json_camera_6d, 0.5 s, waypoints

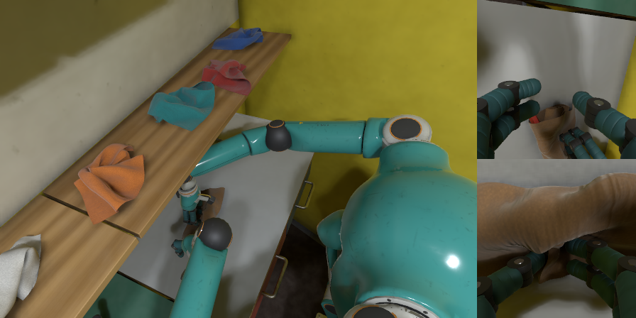R -142 195 977, 8 69 72, -25 71 -66, 19, tips 0 -19 145, 12 16 146, -12 17 146. L -137 273 782, -37 49 79, -83 -56 -5, 30, tips 0 24 145, 12 -22 146, -12 -23 146. Base. Camera 1659, -7 -70 -71
{"right": {"position": [-0.142, 0.195, 0.977], "rotation": [0.965, 0.128, -0.229, -0.250, 0.712, -0.656], "gripper": 0.019, "thumb": [0.000, -0.019, 0.145], "index": [0.012, 0.016, 0.146], "middle": [-0.012, 0.017, 0.146]}, "left": {"position": [-0.137, 0.273, 0.782], "rotation": [-0.415, 0.673, -0.612, -0.829, -0.556, -0.049], "gripper": 0.030, "thumb": [0.000, 0.024, 0.145], "index": [0.012, -0.022, 0.146], "middle": [-0.012, -0.023, 0.146]}, "base": [0.000, 0.000, 0.000]}

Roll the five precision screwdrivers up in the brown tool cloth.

{"right": {"position": [-0.142, 0.196, 0.977], "rotation": [0.965, 0.128, -0.229, -0.250, 0.712, -0.657], "gripper": 0.004, "thumb": [0.000, -0.012, 0.145], "index": [0.012, 0.008, 0.146], "middle": [-0.012, 0.010, 0.146]}, "left": {"position": [-0.137, 0.273, 0.783], "rotation": [-0.415, 0.674, -0.611, -0.830, -0.556, -0.048], "gripper": 0.030, "thumb": [0.000, 0.023, 0.146], "index": [0.012, -0.023, 0.146], "middle": [-0.012, -0.024, 0.146]}, "base": [0.000, 0.000, 0.000]}
